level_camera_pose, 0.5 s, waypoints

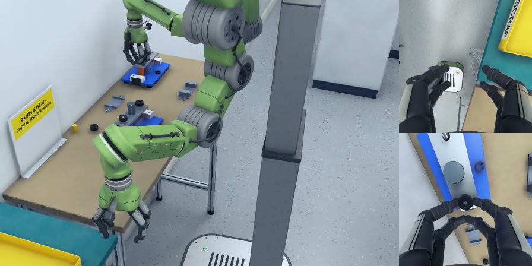R -232 857 1726, 0 100 0, 83 0 -56, 20, tips 18 -18 146, 18 19 147, -18 5 142, -18 -5 143. L -166 849 807, 0 100 0, -99 0 17, 60, tips 18 38 147, 18 -38 147, -18 -38 147, -18 38 147. Base. Camera 1836, 1 57 82, 100 -2 0
R442714682500600500583500444020t500500500i500500500m500500500r500500500 L459712452500600500401500517060t500500500i500500500m500500500r500500500 B500500500

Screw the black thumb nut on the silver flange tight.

R441714683500600500556500417006t500529485i500462479m500475484r500526483
